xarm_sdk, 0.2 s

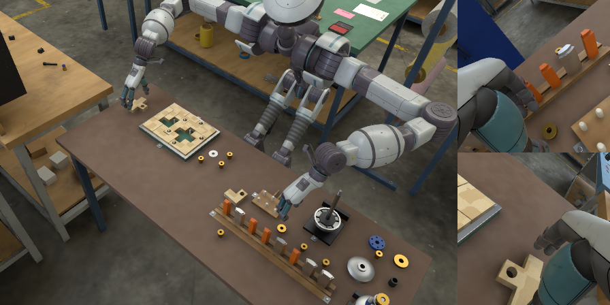R 592 -505 50, -1 0 -100, 99 13 -1, 114, tips 21 -7 153, 30 126 155, 5 128 155. L 671 433 115, 0 0 -100, -98 17 0, 49, tips 21 -23 153, 30 -92 155, 5 -92 155. Base. Camera 1453 704 1243, -55 -40 -73, -64 77 6
right.set_servo_cartesian([592.1, -504.7, 49.6, -179.5, 0.1, 97.5])
right.set_gripper_position(812)
right.move_thumb(21.2, -7.3, 153.4)
right.move_index(29.7, 126.1, 154.7)
right.move_middle(5.5, 127.6, 154.7)
left.set_servo_cartesian([670.7, 433.1, 115.4, 180.0, -0.2, -100.0])
left.set_gripper_position(347)
left.move_thumb(21.2, -23.2, 153.2)
left.move_index(29.7, -92.1, 155.1)
left.move_middle(5.3, -92.3, 154.5)
base.move(0.0, 0.0, 0.0)

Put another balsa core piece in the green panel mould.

right.set_servo_cartesian([592.2, -504.5, 34.6, -179.9, -0.5, 97.5])
right.set_gripper_position(756)
right.move_thumb(21.2, -2.3, 153.3)
right.move_index(29.7, 122.1, 154.7)
right.move_middle(5.5, 123.6, 154.7)
left.set_servo_cartesian([670.8, 433.2, 115.6, 180.0, 0.0, -99.9])
left.set_gripper_position(348)
left.move_thumb(21.1, -23.4, 153.2)
left.move_index(29.6, -91.9, 155.0)
left.move_middle(5.4, -92.4, 154.5)
base.move(-0.1, 0.1, 0.0)
